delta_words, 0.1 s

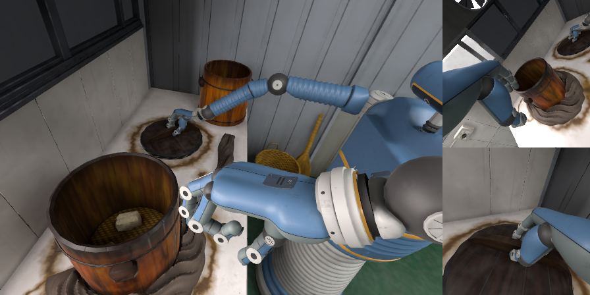R -201 906 1171, -42 90 -9, -56 -18 81, 22, tips 27 51 197, 41 100 200, 11 98 199, -19 69 90. L 53 394 210, -27 96 -7, 81 19 -55, 90, tips 26 -17 198, 41 -132 199, 11 -133 200, -18 -65 107. Camera 981, 8 65 75, 99 -13 0

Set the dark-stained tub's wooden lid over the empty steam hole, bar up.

R left 1 up 1 tipaway 0 close 13t500500499i500499500m500499500r500500500 L right 0t500500500i500500500m500500500r500500500
